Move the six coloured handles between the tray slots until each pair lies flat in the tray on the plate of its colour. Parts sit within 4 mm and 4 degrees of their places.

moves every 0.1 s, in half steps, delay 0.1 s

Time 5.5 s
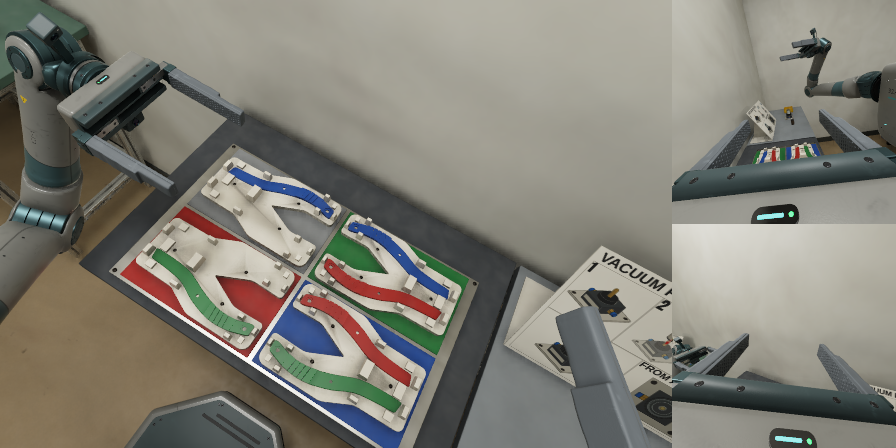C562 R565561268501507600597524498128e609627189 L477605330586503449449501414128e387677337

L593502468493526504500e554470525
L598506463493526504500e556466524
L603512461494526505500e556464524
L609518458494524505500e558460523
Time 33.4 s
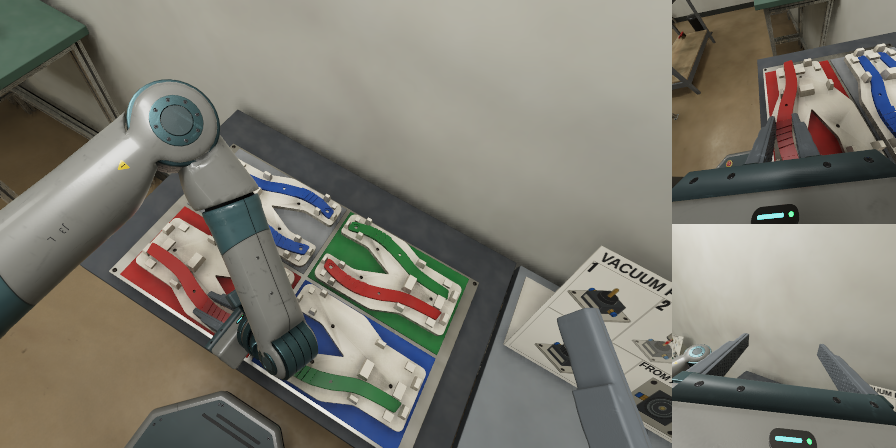C562 R565561268500507600597524498128e609626189 L462693305439568540555500583030e463600335

L498512501501500497500
L498524501
L498534501
L499534498
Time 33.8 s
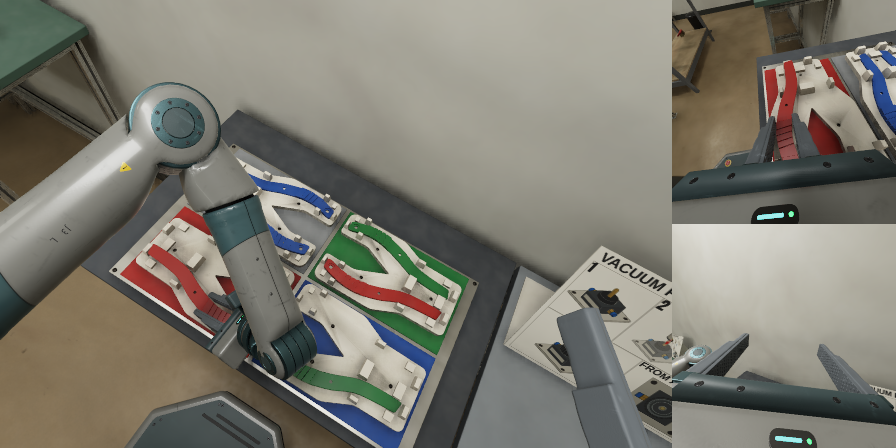C562 R565561268500507600597524498128e609626189 L462696305439568541555500583030e463602335

L499528498
L499522498500502500518
hold
hold
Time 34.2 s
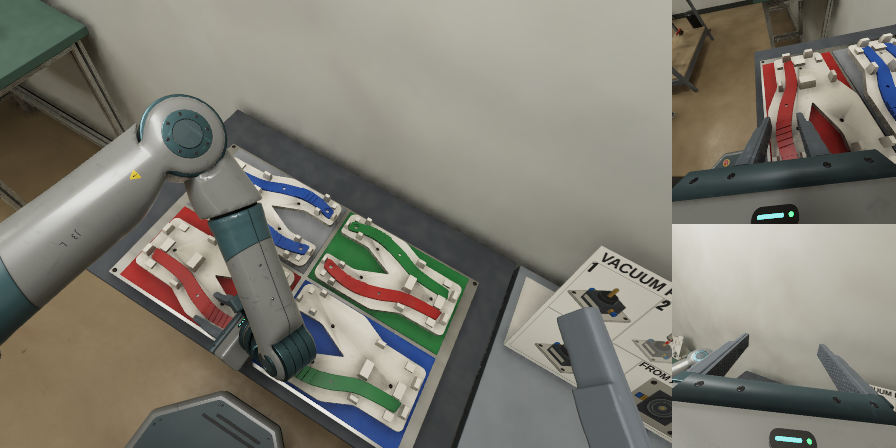C562 R565561268500507600597524498128e609626189 L462701305439568541556500583048e464606334

hold
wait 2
L497484499
L498470501
L505456506499506498500
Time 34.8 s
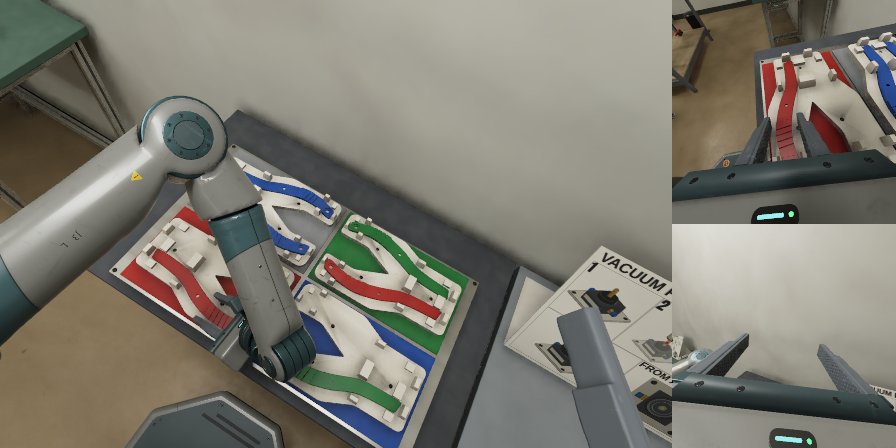C562 R565561268500507600597524498128e609626189 L462700305439568541556500583048e464606335

L519454515500516500500
L543464533500534500500
L568476552502550499500
L589484568502566499500
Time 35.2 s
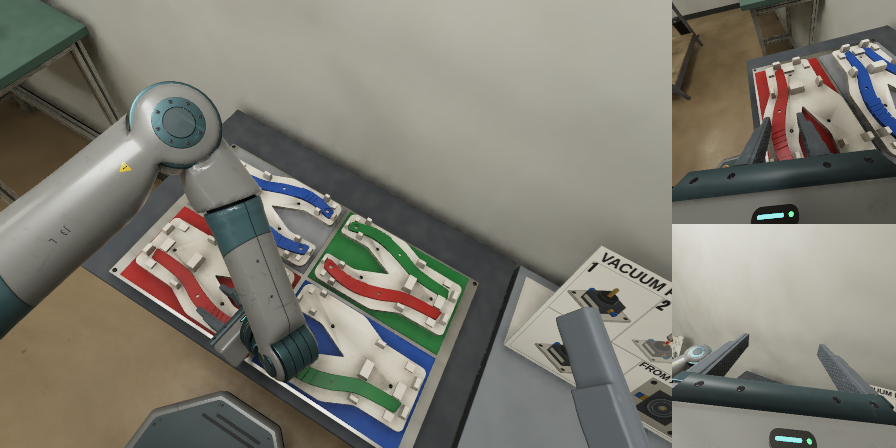C562 R565561268500507600597524498128e609626189 L467693309444568547565500576048e464600334

L604488576502578499500e518464478
L610488580503586501500
L613488576503588501500
L610488571502588499500
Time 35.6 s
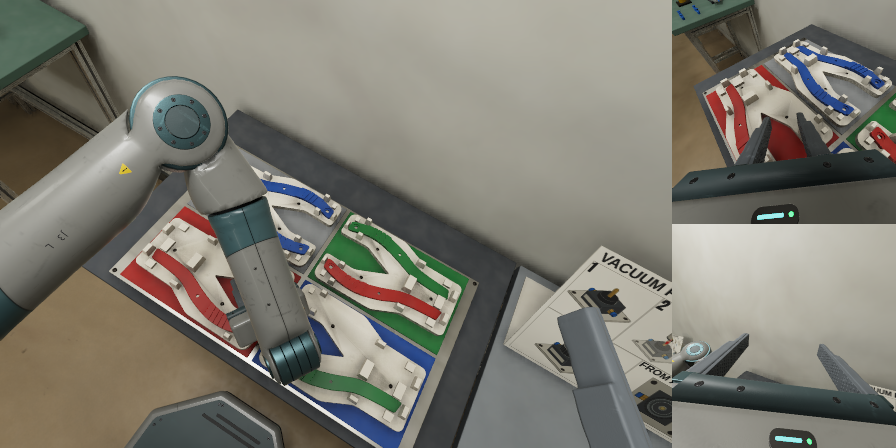C562 R565561268500507600597524498128e609626189 L484692321469568567591500542048e466594331

L610490564502588499500
L604490558501590497500
L599492547502590499500
L595492538501590497500e437478535
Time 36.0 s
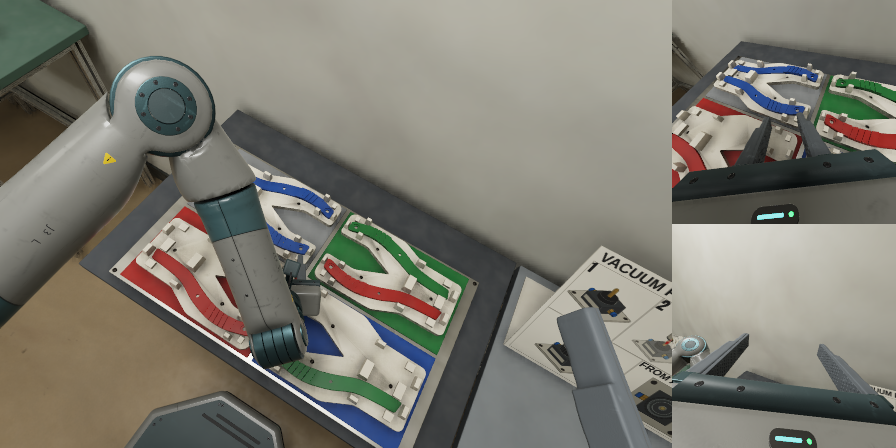C562 R565561268500507600597524498128e609626189 L504690332510567573599500487048e461586332

L589496528502590499500e413508558
L585498519501590497500e380544583
L578500509501590497500e370558584
L572500501501590497500e367560574
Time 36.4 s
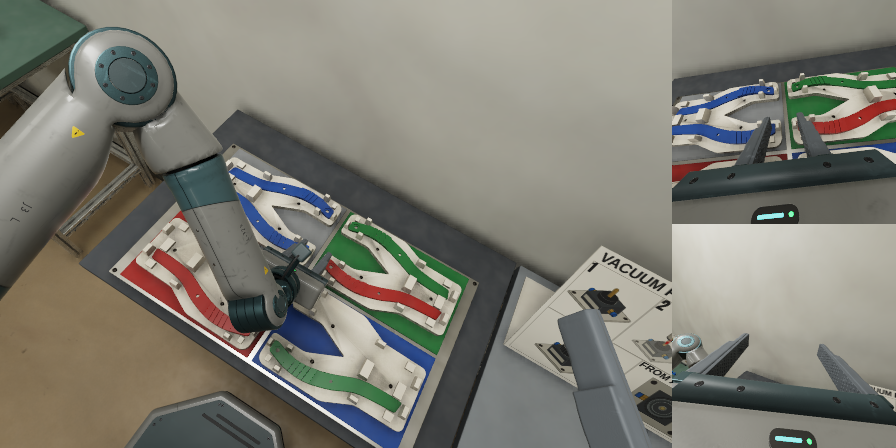C562 R565561268500507600597524498128e609626189 L518690336540567562584500446048e451587339

L565500492501590497500e381538556
L562500481501590497500
L557500472501590497500
L553504463501590497500
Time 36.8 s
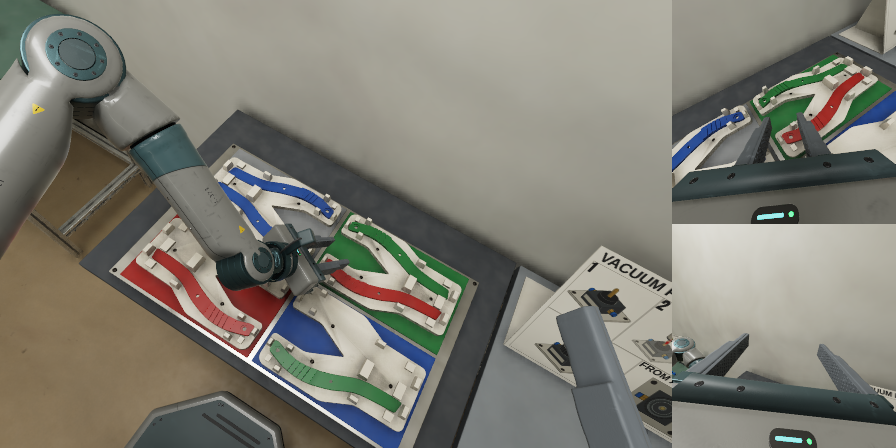C562 R565561268500507600597524498128e609626189 L529690334566566536548500412048e432593349

L547506459499590498500
L542508455498590496500
L536508451497588499500
L531506449499582498500
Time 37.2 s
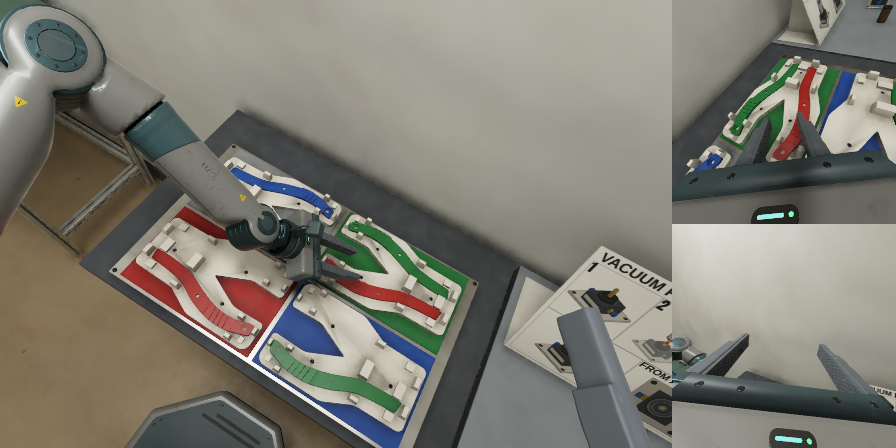C562 R565561268500507600597524498128e609627189 L539692327575565495493501400048e426593351

L525506452499572498500
L517506463499556498500
L510504475498538501500
L505500487500522500500
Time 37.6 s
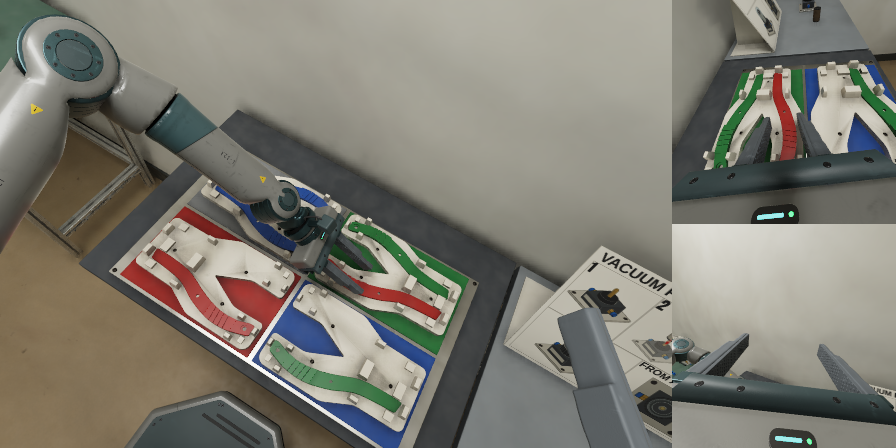C562 R565561268501507600597524498128e609626189 L543693320570565470460501408048e429594351

hold
hold
L497498499
hold
hold
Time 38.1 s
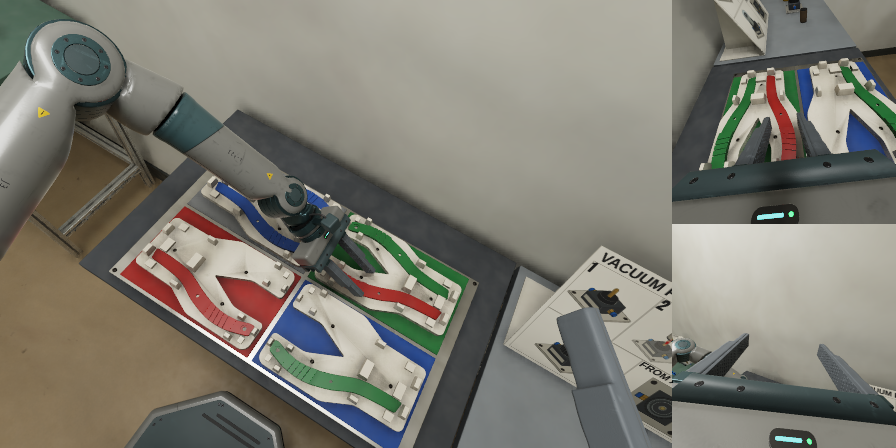C562 R565561268500507600597524498128e609626189 L543693319568565466454500411048e431595350

L497514499
L497530499499498503500
L497542499
L499540498
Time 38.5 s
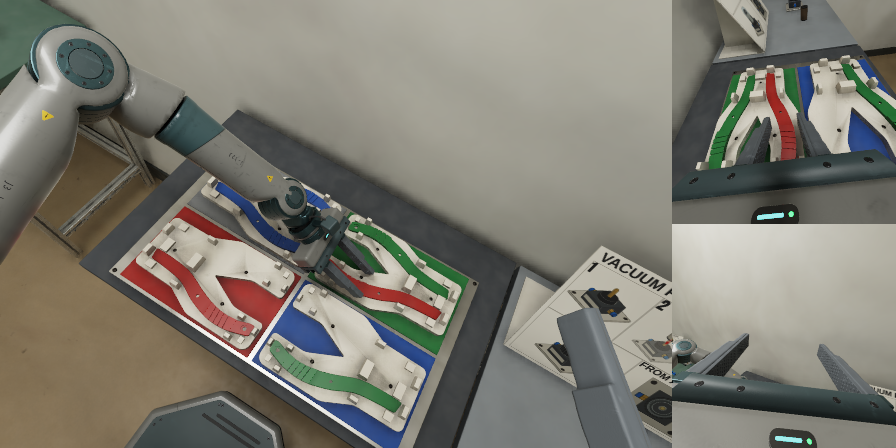C562 R565561268500507600597524498128e609626189 L543697319567566466455500411048e432598350

L498528496500500500500
hold
hold
L496498500500500500460
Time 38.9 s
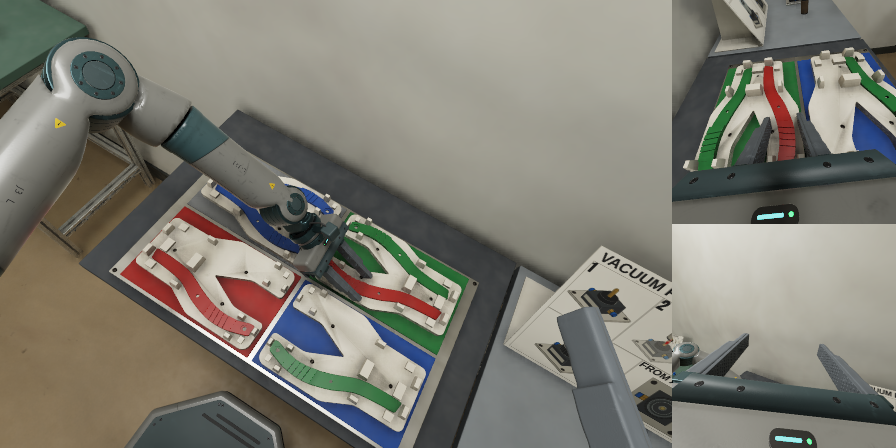C562 R565561268500507600597524498128e609626189 L543701319567566466455500411048e433602351

L497498499500500500460
L498498501500500500460
L497498499500500500490
L497498499500500500490
